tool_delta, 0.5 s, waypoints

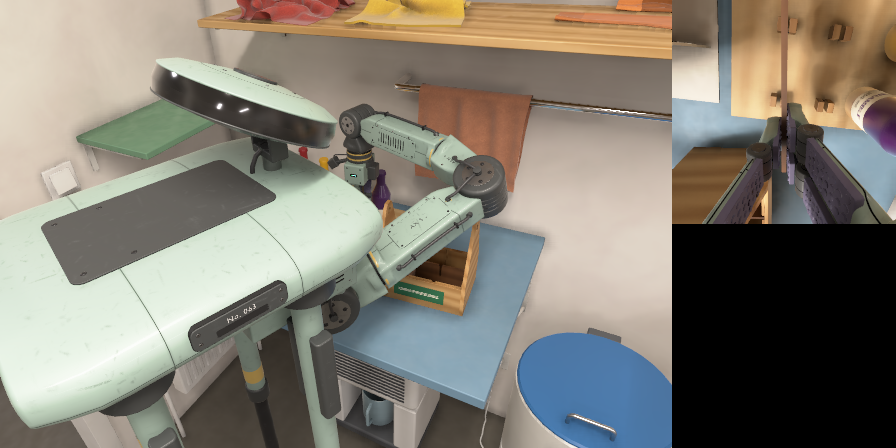R 24 683 1089, 0 100 1, 40 0 92, 3. Base. Camera 817, -4 56 83, 100 6 0

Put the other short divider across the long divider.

R396541422501499433497 B500500500
